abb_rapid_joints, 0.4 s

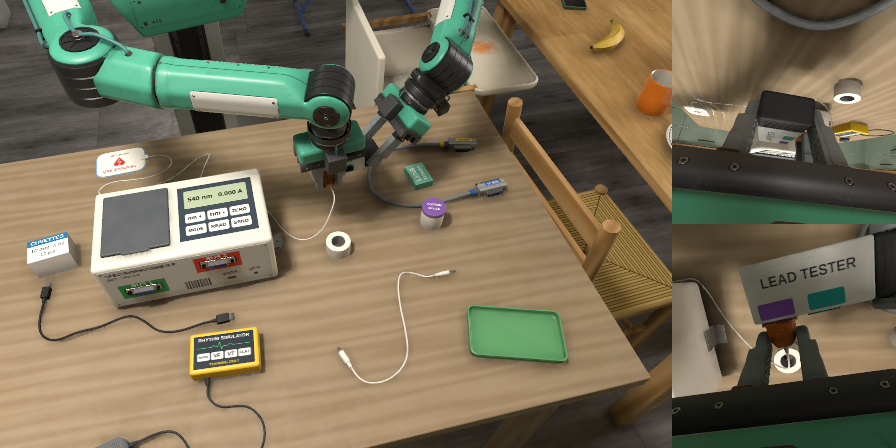R joints 87 -3 -90 57 -86 91 -116, 649 112 114, -12 2 -99, 7 100 2, 26. L joints 95 55 -109 95 134 -52 -72, 604 212 110, -1 -69 -73, 100 -2 0, 48. Torso joints 591. Base. Camera 1257 -130 817, -57 24 -79, 39 92 -1
T_ROB_R: MoveAbsJ [87.3,-3.4,-89.7,56.8,-86.2,90.8,-115.6], vmax, fine, tool0;
T_ROB_R: g_MoveTo 25.8;
T_ROB_L: MoveAbsJ [94.8,54.9,-109.5,95.4,133.6,-52.0,-71.6], vmax, fine, tool0;
T_ROB_L: g_MoveTo 47.6;
Set_torso [591.0];
Set_base [0.0,0.0,0.0];

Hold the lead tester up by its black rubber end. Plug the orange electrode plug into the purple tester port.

T_ROB_R: MoveAbsJ [87.3,-3.0,-89.7,57.7,-86.1,90.8,-114.1], vmax, fine, tool0;
T_ROB_R: g_MoveTo 54.3;
T_ROB_L: MoveAbsJ [94.6,54.9,-109.3,95.4,134.0,-52.4,-72.2], vmax, fine, tool0;
T_ROB_L: g_MoveTo 37.7;
